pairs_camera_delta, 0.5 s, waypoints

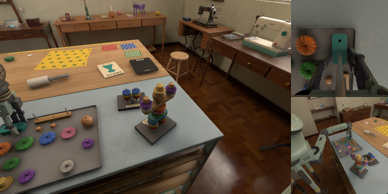R -536 118 576, -16 79 59, -31 -61 73, 50. Base. Camera 1338, 0 -77 -64

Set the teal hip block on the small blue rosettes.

position x=+0 y=+0 z=+0 grip=-19 | base forward=+0 left=+0 turn_left=+0.0
